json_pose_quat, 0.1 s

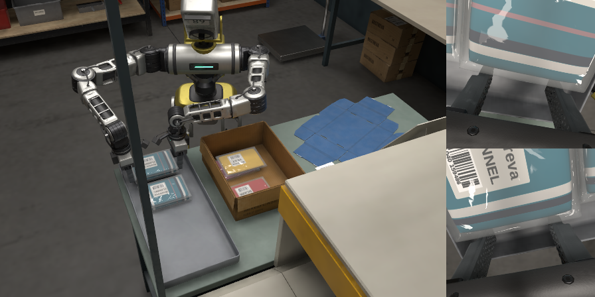R 477 -281 42, -2 7 -100, 93 36 0, 60. L 410 -108 43, 2 -7 -100, -93 -36 1, 60. Base. Camera 1659 49 1200, -75 1 -66, 2 100 0
{"right": {"position": [0.477, -0.281, 0.042], "rotation": [0.029, -0.567, -0.823, -0.022], "gripper": 0.060}, "left": {"position": [0.410, -0.108, 0.043], "rotation": [0.022, 0.823, -0.566, 0.027], "gripper": 0.060}, "base": [0.000, 0.000, 0.000]}

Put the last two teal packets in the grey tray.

{"right": {"position": [0.474, -0.275, 0.020], "rotation": [0.035, -0.565, -0.824, -0.025]}, "left": {"position": [0.411, -0.112, 0.022], "rotation": [0.025, 0.824, -0.564, 0.035]}}
